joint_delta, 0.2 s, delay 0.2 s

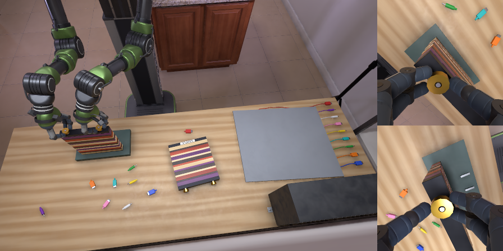R joints -4 21 97 -12 -80 -163, 641 -203 1131, -1 0 -100, -97 25 1, 22, tips 0 -20 143, 12 20 146, -12 20 146. L joints -25 30 82 11 -74 164, 635 -63 1131, 0 0 -100, 74 -67 0, 22, tips 0 20 144, 12 -18 145, -12 -20 146. Torso joints 824. Base. Camera 1074 296 1923, -47 3 -88, 7 100 0

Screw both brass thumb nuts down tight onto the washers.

R507494508532511458497t500502499i500500500m500500500 L493496506467508546498t500498500i500500500m500501500 B500500500
